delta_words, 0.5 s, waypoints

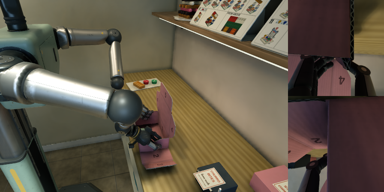R 77 693 694, 74 66 15, -21 1 98, 0, tips 0 -8 144, 23 8 147, 0 7 146, -23 7 146. L 31 650 915, 81 56 15, -18 1 98, 11, tips 0 15 142, 23 -19 146, 0 -13 145, -23 -13 145. Base. Camera 730, 0 50 86, 100 0 0

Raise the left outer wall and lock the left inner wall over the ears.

R down 13 near 1 tipright 3t500511495i500492497m500493497r500495498 L right 4 up 1 away 3 tipaway 1 tipright 2 close 11t500490497i500514496m500507498r500506498 B500500500
